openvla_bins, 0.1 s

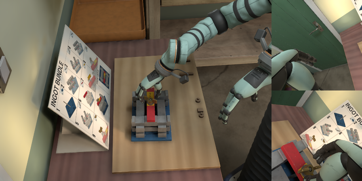R 51 25 1082, 5 67 74, -97 21 -12, 39, tips 12 15 105, 18 67 105, 3 65 106. L 238 40 706, 6 67 74, 84 -43 33, 81, tips 13 10 103, 18 -89 104, 3 -90 105. Base. Camera 962, -5 -67 -74

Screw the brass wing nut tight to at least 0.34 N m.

131 120 119 128 128 128 117 128 128 128 128 128 128 128 128 128 128 128 128 128 128 128 255 128 128 128 128 128 128 128 128 128 128 128 128
